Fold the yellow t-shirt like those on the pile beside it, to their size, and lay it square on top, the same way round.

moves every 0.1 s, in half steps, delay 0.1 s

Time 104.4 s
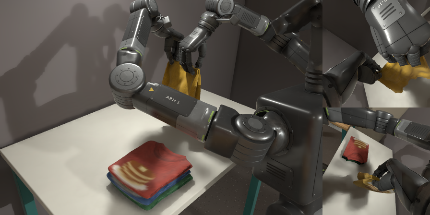C529 R529584478507600505412509453004t513535624i521555625m504555625r487551622l473551610e612564514 L514584503507600505417509445000t517467625i525452625m503451625r487453622l473451609e480576424

hold
hold
hold
hold
hold
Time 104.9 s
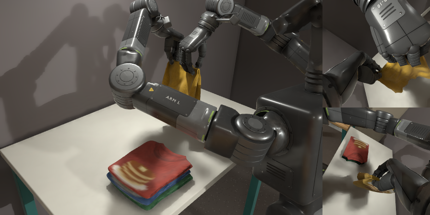C529 R529584478507600505412509453004t513535624i521555625m504555625r487551622l473551610e612564514 L514584503507600505417509445000t517467625i525452625m503451625r487453622l473451609e480576424

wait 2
B498499504
B492496517
B484492535
L505494493500500500500 B477488551
L507492492 B473485561
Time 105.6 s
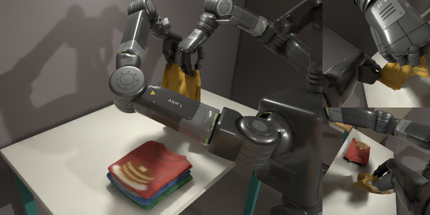C529 R528584471507600505415509448004t513535624i521555625m504555625r487551622l473551610e608564511 L511585495507600505421509439000t516467625i525452625m503451625r487453622l473451609e484576409

B471483566
B471484564
B475487556
B482490541
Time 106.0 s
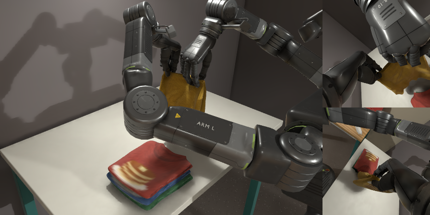C529 R529584450506600506425509434004t514535625i521555625m504555625r487551622l473551610e602564504 L509584471506600506432509427000t516467625i525452625m503451625r487453622l473451609e494576387

B490494524
hold
hold
hold
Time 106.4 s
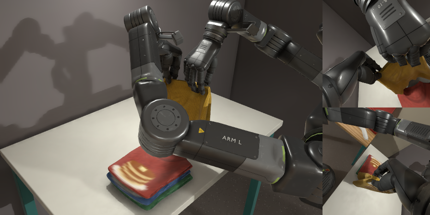C529 R531584441505600507431509429004t514535625i521555625m504555625r487551622l473551610e599564501 L509584460506600506438509422000t516467625i525452625m503451625r487453622l473451609e501576375

hold
hold
hold
hold
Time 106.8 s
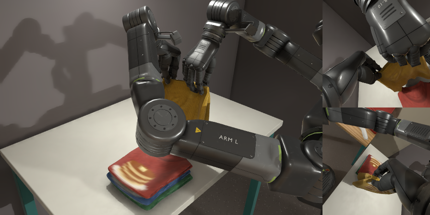C529 R531584441505600507431509429004t514535625i521555625m504555625r487551622l473551610e599564501 L509584460506600506438509422000t516467625i525452625m503451625r487453622l473451609e501576375

hold
hold
hold
hold
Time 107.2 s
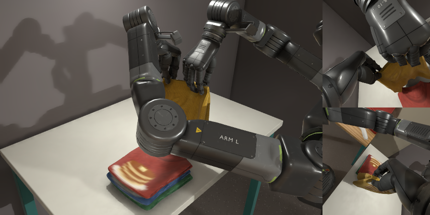C529 R530584441506600507431509429004t514535625i521555625m504555625r487551622l473551610e599564501 L508584460506600506438509422000t516467625i525452625m503451625r487453622l473451609e501576375

hold
hold
hold
hold
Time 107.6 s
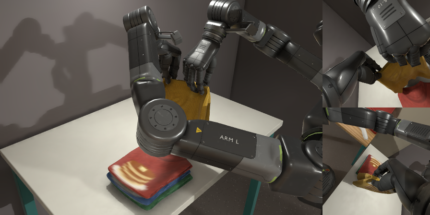C529 R531584441505600507431509429004t514535625i521555625m504555625r487551622l473551610e599564501 L509584460506600506438509422000t516467625i525452625m503451625r487453622l473451609e501576375

hold
hold
hold
hold
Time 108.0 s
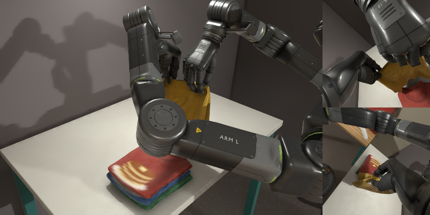C529 R531584441505600507431509429004t514535625i521555625m504555625r487551622l473551610e599564501 L509584460506600506438509422000t516467625i525452625m503451625r487453622l473451609e501576375

hold
hold
hold
hold
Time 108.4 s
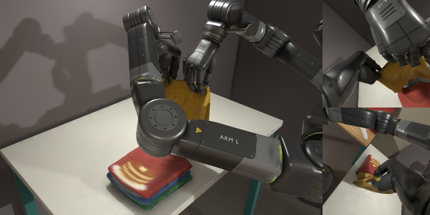C529 R531584441505600507431509429004t514535625i521555625m504555625r487551622l473551610e599564501 L509584460506600506438509422000t516467625i525452625m503451625r487453622l473451609e501576375

hold
hold
hold
R505498502 L505498502
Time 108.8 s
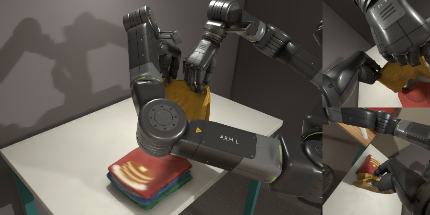C529 R531584441505600507431509429004t514535625i521555625m504555625r487551622l473551610e599564501 L509584460506600506438509422000t516467625i525452625m503451625r487453622l473451609e501576375

R507498505 L507498505 B500502501
R511498510500502500500 L511498510500502500500 B501503503
R515498513 L515498513 B501505505
R518498518500504500500 L520498519500502500500 B502507507
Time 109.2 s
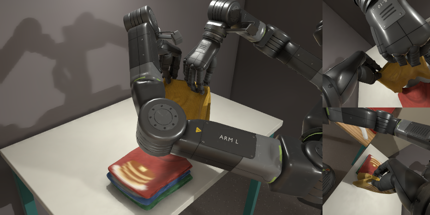C529 R531584441505600507430509429004t514535625i521555625m504555625r487551622l473551610e599564501 L509584460506600506438509422000t516467625i525452625m503451625r487453622l473451609e501576375

R523498520 L525496524500504500500 B502509508
R527496523500504500500 L528496526 B503510509
R529496528500504500500 L533498531500504500500 B503511511
R533496531500506500500 L537498535501506502500 B503512512
